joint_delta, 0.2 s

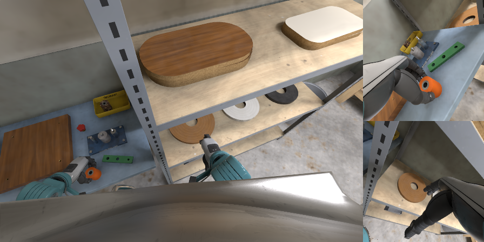R joints -21 13 -36 131 -26 -74 36, 262 -109 127, 0 0 -100, 100 0 0, 96, tips 15 -12 123, 21 106 124, 4 106 125. L joints -35 36 -1 113 16 -36 19, 264 344 43, 0 0 -100, -100 5 0, 35, tips 15 -19 124, 21 -70 125, 4 -68 125. Torso joints 462. Base. Camera 93 -6 702, 49 -4 -87, -9 -100 0

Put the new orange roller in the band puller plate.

L487509514532505479507485t503467490i499522493m500510496
